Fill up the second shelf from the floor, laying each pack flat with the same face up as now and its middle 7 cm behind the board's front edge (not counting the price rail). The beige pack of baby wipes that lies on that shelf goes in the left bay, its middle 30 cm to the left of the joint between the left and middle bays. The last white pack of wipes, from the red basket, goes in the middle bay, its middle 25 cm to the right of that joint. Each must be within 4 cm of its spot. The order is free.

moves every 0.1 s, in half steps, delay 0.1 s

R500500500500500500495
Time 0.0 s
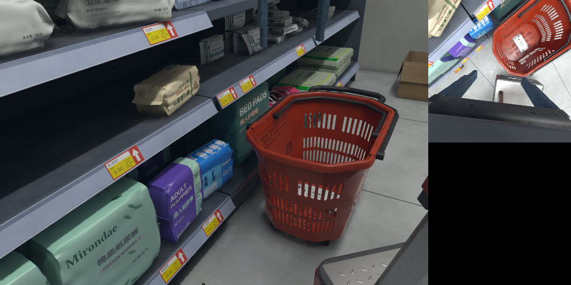C528 R544547456500600500598500522128e617434392

R498504508504502502500
R496510522512506503486
R496516538521510507500
R492522551525514512477
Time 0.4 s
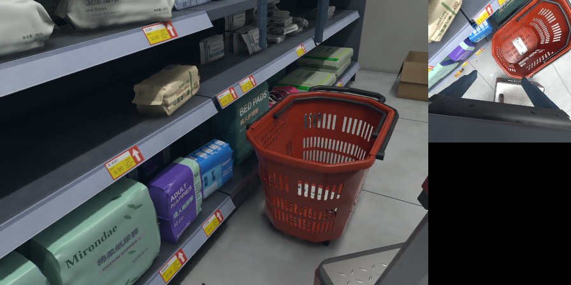C528 R543549459499600505598500519120e617434392

R490526561528516515500
R488528565529516518489
R485528566530516520500
R482528569529516524488
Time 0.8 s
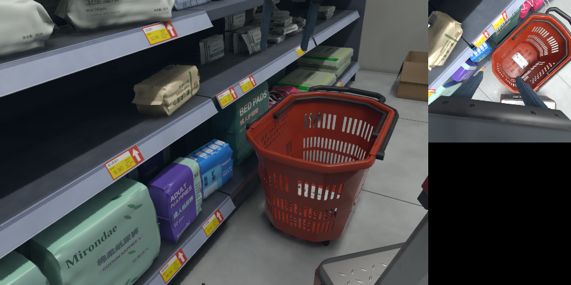C528 R541554472489596525599509508094e617434392

R479528570525514527500
R476528571522512530488
R471528568518512533500
R469530567515512533489
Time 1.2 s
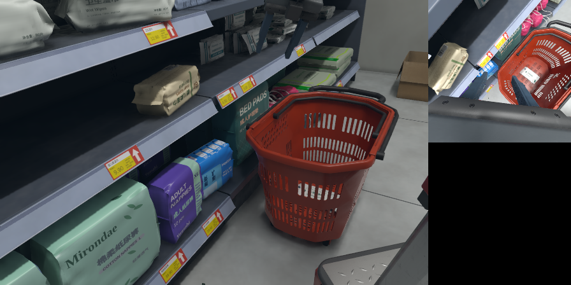C528 R536560486474587542596528501070e615435395

R468528565510508535500
R466526564505506537489
R467524562502506538500
R465522557498502539491
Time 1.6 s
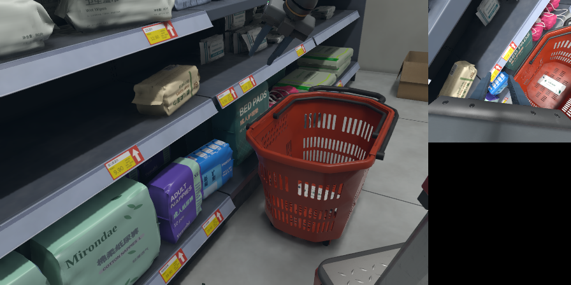C528 R528567499456575549586552497048e608437406

R463520551495500540500
R463520547493500539490
R462520544491498538500
R463518542488496536492
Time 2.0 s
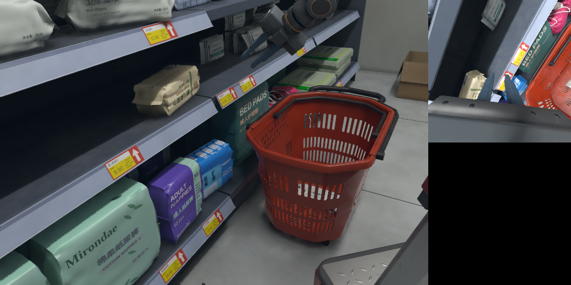C528 R520571510437563546568573493029e602443420

R462516540488494536500
R457516540486494535495
R444520540488494532500
R425522543491494524500
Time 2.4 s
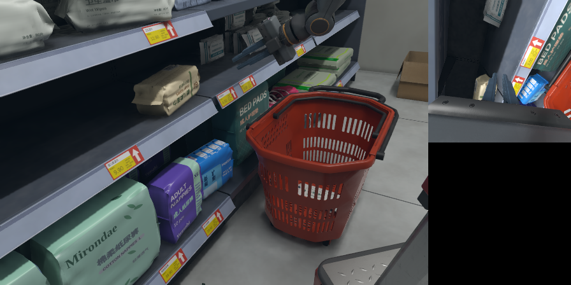C528 R511575518421549537548587487016e598452437

R415524542494494517500
R412522539
R411522536499500502500
R409522535
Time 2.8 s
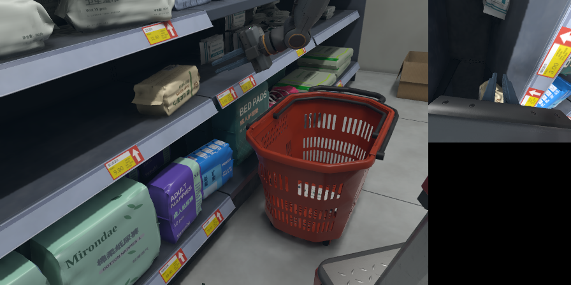C528 R493580527415542533539591485016e588464449

R413524537
R415522536
R425518529
R443514522
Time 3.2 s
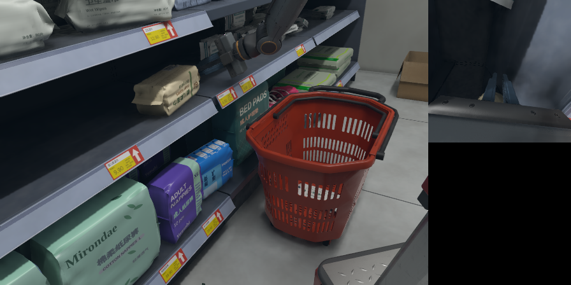C528 R475585534415542533539591485016e578475453

R465506515
hold
hold
hold
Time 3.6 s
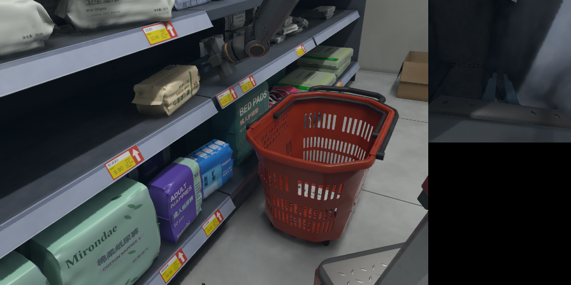C528 R468587536416542533540591485016e574480455

R499500497
R492500479
R483500459
R475498444
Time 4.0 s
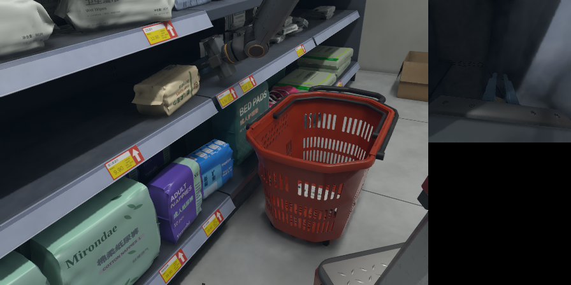C528 R467587533416542533540591485016e573480454

R476500438
R474500431500502500500
R472500426499506502500
R469500420500508500500
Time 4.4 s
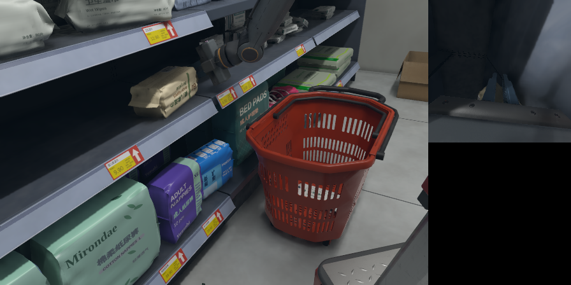C528 R462587520416542534539591484016e570476447

R469500418500510500500
R470498416500510500500
R470500416500510500500
R470500416500510500500
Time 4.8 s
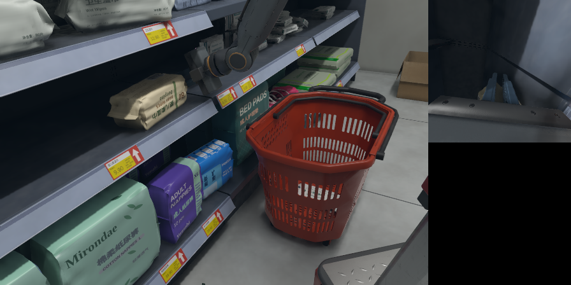C528 R457587503419542540538591482016e564471437

R468502415500510500500
R470500416500510500500
R470498420500510500500
R477500435500508500500
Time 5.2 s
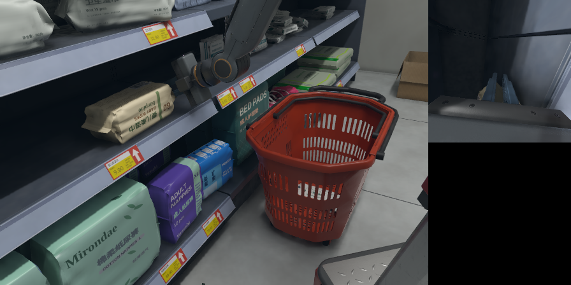C528 R451587485422542546537591479016e558469425

R482500452500506500500
R489500475
hold
hold
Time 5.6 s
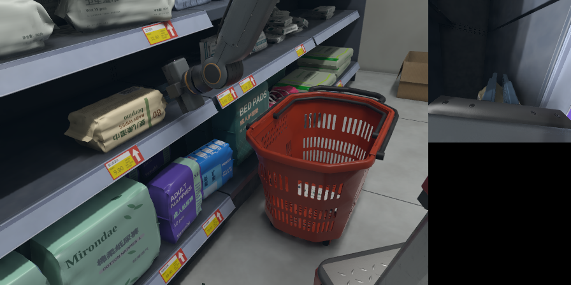C528 R448587477424542549536591478016e555468418

hold
R520494514
R545488527500500500503
R569482541501498498500
R585480545503494495510
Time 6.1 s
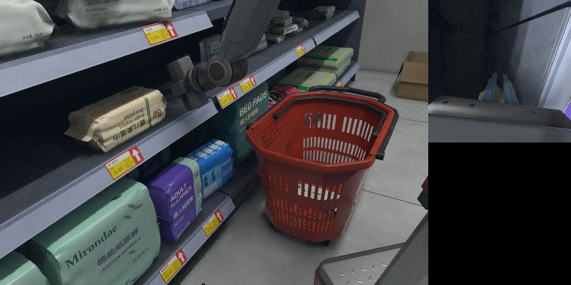C528 R452586480424542549536591478016e558466420

R599480539503488488500
R604484528506482483521
R604492517507476479500
R601502511509474476510
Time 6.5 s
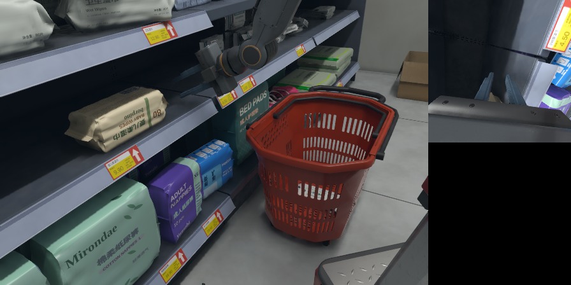C528 R472582488423547543544588484037e572458425

R599508510511474472500
R598514512511476472509
R597520514511476472500
R594526515512476470510
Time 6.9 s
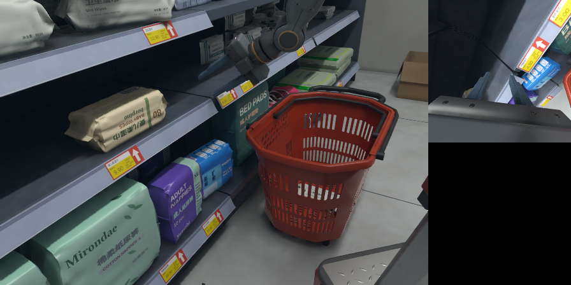C528 R493583490425558533561579500056e585452427

R592532516510476469500
R589536517510478469509
R588540518510478469500
R588544518510478469508
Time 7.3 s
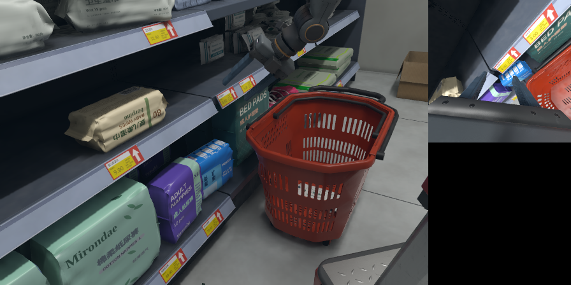C528 R513589494434570526575564518075e593450430

R588550518510478469500
R586554519510476469509
R585556521507476470500
R584560523507476470509
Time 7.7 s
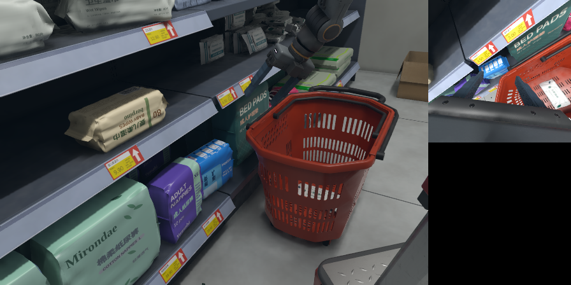C528 R531599498446581521582545536092e597451435

R584564523507476470500
R584570523507476470507
R581574526507476470500
R576578526506476472507
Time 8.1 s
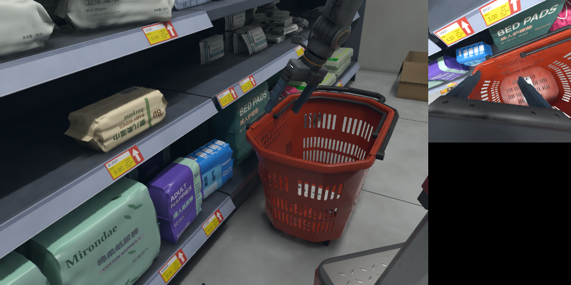C528 R549613503460590517581525553108e599456444

R574586525505478476500
R568590525504478478505
R561594521502480481500
R554598516503480484503
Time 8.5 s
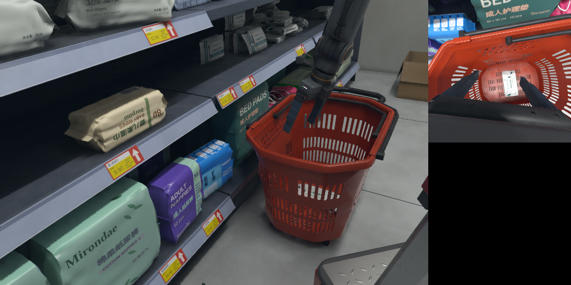C528 R566633510475596514572508569120e599470460

R548602511502482486500
R542602508501484487500
R539604502500488491500
R532606497499490493500
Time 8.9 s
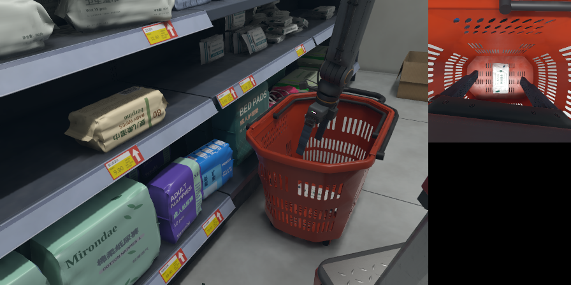C528 R575652512482598513564502577123e599483470

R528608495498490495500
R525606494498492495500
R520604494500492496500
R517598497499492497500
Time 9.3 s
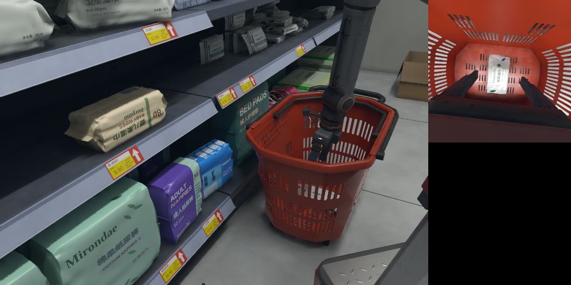C528 R582678510486599509558501582123e600507481

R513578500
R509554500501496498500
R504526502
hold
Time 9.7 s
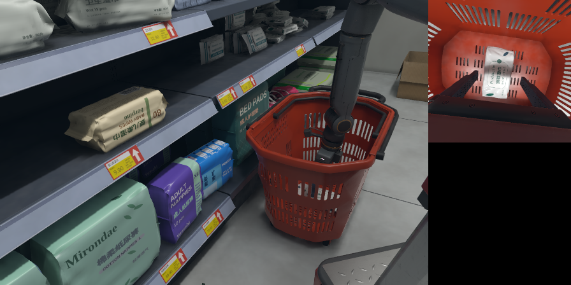C528 R585693510487599508554500584123e600519485

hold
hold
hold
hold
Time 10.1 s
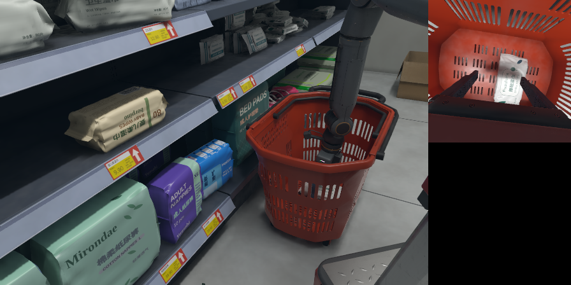C528 R585694510487599509554500584123e600519485

R508502510
R516504523500502500500
R524506533
R527508537500502500500
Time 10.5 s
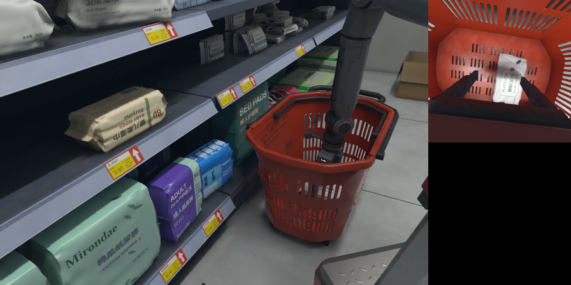C528 R586694512487599509555500584123e602520485

R525526531
R515544520500502500460
R506550511500502500460
R502544505500500500460
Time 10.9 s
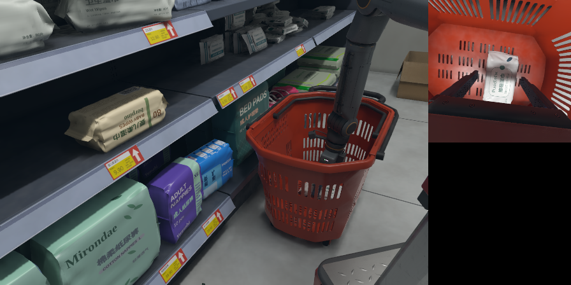C528 R591699518487599509556500583123e606526487

R501528503
hold
R499498502500500500472
hold
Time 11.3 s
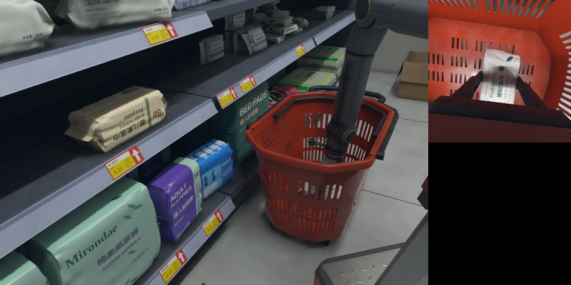C528 R591706519487599509556500583085e606533488

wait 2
R500500500
hold
R500500500500500500496
hold
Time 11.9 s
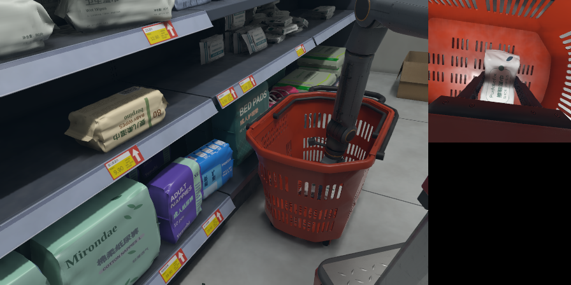C528 R591706519487599509556500583079e606532488

hold
R498474499
R498444499
R495416497
R492402490
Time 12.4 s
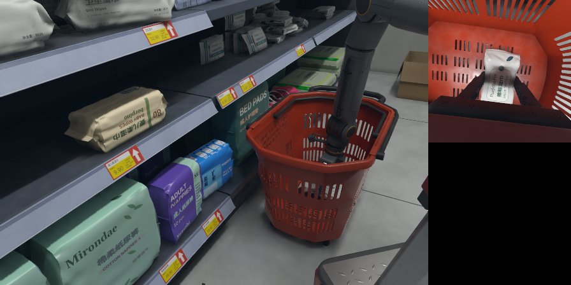C528 R591700519487599509556500583079e606527487

R486392487
R483392485498500499500
R481392485
R480390486
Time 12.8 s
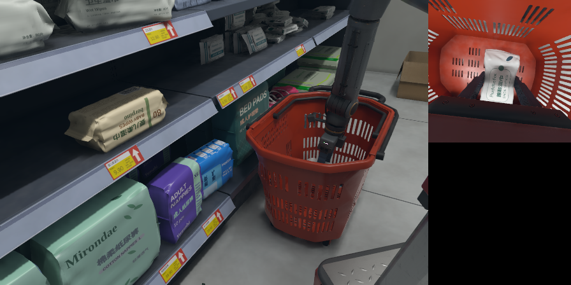C528 R587675517487599509556500583078e604501480

R479390488
R477390492
R473392496501498503500
R469392501504498506500
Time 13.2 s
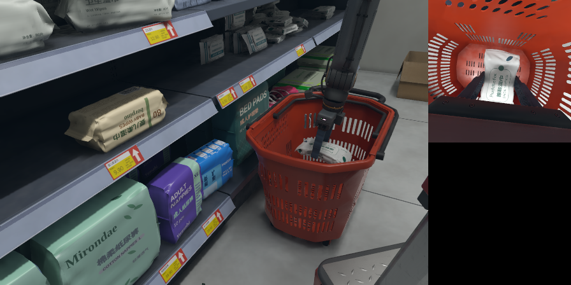C528 R583655515487599509556500583079e603486472

R459394508507500510500
R450396512507500514500
R443400518509498519500
R438402524513498524500
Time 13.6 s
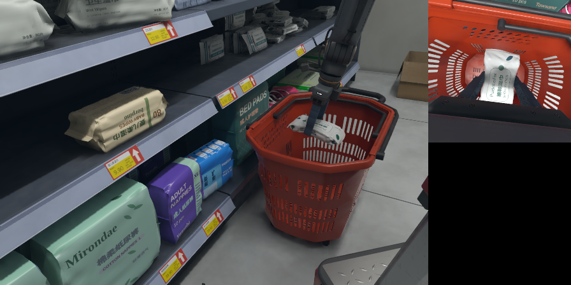C528 R575633517481597513555500583078e604469460

R434406534517500525500
R431408541520500529500
R427412544522498530500
R425414545521498532500
